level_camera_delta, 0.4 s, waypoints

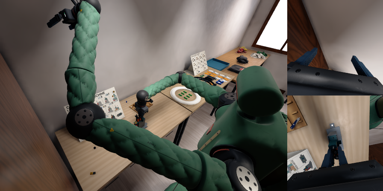R 26 802 783, -1 100 1, 67 1 -74, 18. L -407 162 764, -85 47 24, 38 24 89, 110. Base. Camera 950, 4 60 80, 100 -6 0

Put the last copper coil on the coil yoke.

R500500499500500500515 L500500500500500500500 B500500500
